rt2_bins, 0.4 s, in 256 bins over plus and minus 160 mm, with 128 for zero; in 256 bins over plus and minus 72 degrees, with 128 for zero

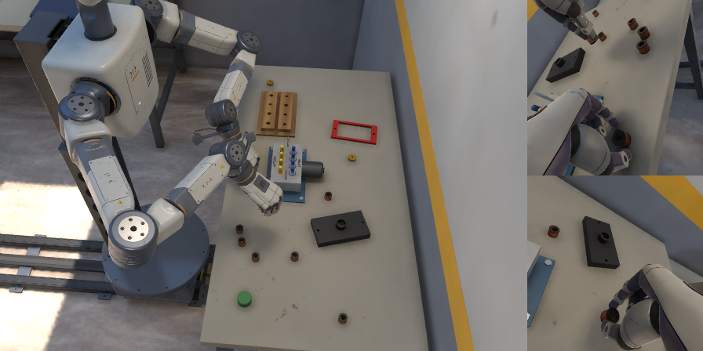R 517 -207 90, 1 0 -100, 97 -23 1, 9, tips 15 28 124, 16 60 126, 7 44 67, -10 40 60, -21 40 54. L 410 -61 18, 0 0 -100, -76 65 0, 20, tips 15 -22 124, 15 -72 125, 6 -43 75, -10 -40 66, -22 -39 60. Base. Camera 628 -946 1144, -11 63 -77, 99 17 0

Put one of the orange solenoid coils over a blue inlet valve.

0 147 192 154 127 128 119 255 128 131 127 128 126 127 128 129 126 128 129 126 128 129 126 128 128 128 128 128 128 201 128 128 128 128 128 128 128 128 128 128 128 128 128 128 128 128 128 128
